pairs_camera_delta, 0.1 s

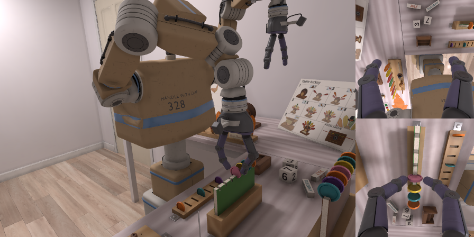R 149 123 592, 8 97 25, -70 -12 70, 30, tips 0 -22 147, 0 24 148. L 341 -190 796, 8 97 25, -71 23 -66, 126, tips 0 75 146, 0 -74 147. Base. Camera 424, -8 -97 -25

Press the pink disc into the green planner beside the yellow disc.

R: position x=-26 y=-27 z=+2 rotation rx=+0.0 ry=+0.0 rz=+0.1 grip=+12 thumb thumb_x=+0 thumb_y=-7 thumb_z=-1 index index_x=+0 index_y=+5 index_z=+0 | L: position x=+0 y=+0 z=+1 | base forward=+0 left=+0 turn_left=+0.0
